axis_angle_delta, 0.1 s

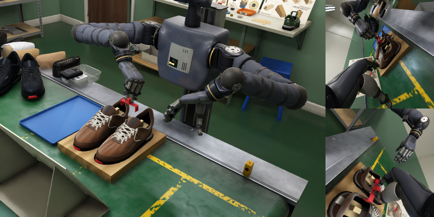R 487 32 980, 31 1 -95, -2 100 0, 3, tips 16 34 125, 16 58 126, 6 45 63, -10 43 56, -22 42 51. L 520 301 1003, 41 1 -91, -7 100 -2, 96, tips 15 12 123, 21 -106 124, 4 -106 125, -13 -107 122, -28 -104 102. Base. Camera 1322 759 1608, -71 -49 -51, -61 79 9

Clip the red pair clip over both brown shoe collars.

right position: 0.0 0.0 -0.5; gripper: 0.0; thumb: 0.1 1.0 -0.3; index: 0.2 -1.0 -0.3; middle: 0.0 0.0 0.0; ring: 0.0 0.0 0.0; little: 0.0 0.0 0.0
left position: 0.0 0.0 0.0; thumb: 0.0 -0.1 0.1; index: 0.0 0.0 0.0; ring: 0.0 0.0 0.0; little: 0.0 0.0 0.0
base: 0.0 0.0 0.0
